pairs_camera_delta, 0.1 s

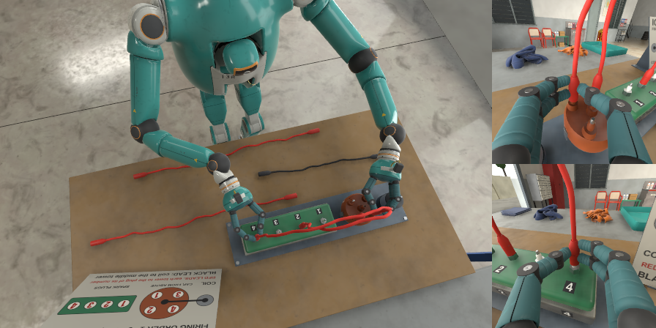R 28 206 801, 48 87 -11, -87 45 -20, 8, tips 0 -12 144, 12 13 146, -12 12 145. L 394 132 814, -26 95 -16, -96 -25 8, 8, tips 0 13 144, 12 -13 146, -12 -12 146. Base. Camera 951, 1 -34 -94

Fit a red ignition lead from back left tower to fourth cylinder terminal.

R: position x=+1 y=+8 z=+17 rotation rx=+1.3 ry=-0.7 rz=+0.3 grip=-8 thumb thumb_x=+0 thumb_y=+35 thumb_z=-23 index index_x=+0 index_y=-32 index_z=-18 middle middle_x=+0 middle_y=-30 middle_z=-18 | L: position x=-1 y=+8 z=+17 rotation rx=+1.4 ry=+0.3 rz=-0.1 grip=-8 thumb thumb_x=+0 thumb_y=-35 thumb_z=-24 index index_x=+0 index_y=+33 index_z=-19 middle middle_x=+0 middle_y=+29 middle_z=-16 | base forward=+0 left=+0 turn_left=+0.0
